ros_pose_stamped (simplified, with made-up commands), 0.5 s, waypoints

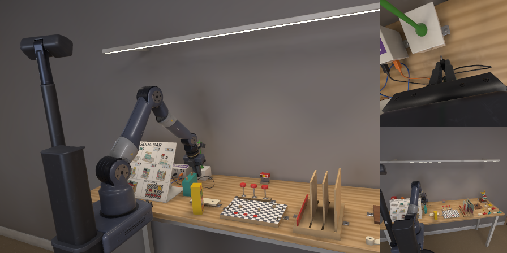R 582 -105 57, 28 0 -96, -1 -100 0, 11. Base. Camera -827 -892 618, 85 49 -18, 48 -87 -10
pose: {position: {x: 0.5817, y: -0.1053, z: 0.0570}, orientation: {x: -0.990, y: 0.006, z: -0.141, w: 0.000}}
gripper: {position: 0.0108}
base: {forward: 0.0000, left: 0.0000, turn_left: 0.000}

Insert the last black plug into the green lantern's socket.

pose: {position: {x: 0.6018, y: -0.0844, z: 0.0366}, orientation: {x: -0.990, y: 0.002, z: -0.144, w: -0.001}}
gripper: {position: 0.0000}
base: {forward: 0.0001, left: 0.0000, turn_left: 0.000}
